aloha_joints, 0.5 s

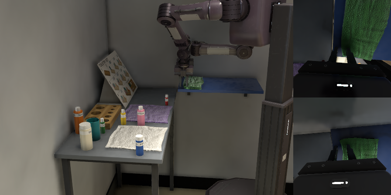R joints 23 2 -28 74 11 -92 71, 563 -119 102, 11 -18 -98, -83 -56 0, 28. L joints 87 20 -124 94 -44 -9 106, 458 39 102, 12 -17 -98, -83 -56 0, 28. Torso joints 870. Base. Camera -704 1630 688, 64 -70 -32, -74 -67 -2
[1.522, 0.351, -2.166, 1.641, -0.762, -0.154, 1.847, 0.25, 0.408, 0.035, -0.492, 1.286, 0.190, -1.607, 1.236, 0.26, 0.870, 0.000, 0.000, 0.000]

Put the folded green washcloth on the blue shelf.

[1.592, 0.384, -2.137, 1.756, -0.830, -0.195, 1.912, 0.35, 0.375, 0.062, -0.492, 1.436, 0.204, -1.671, 1.233, 0.35, 0.870, 0.000, 0.000, 0.000]
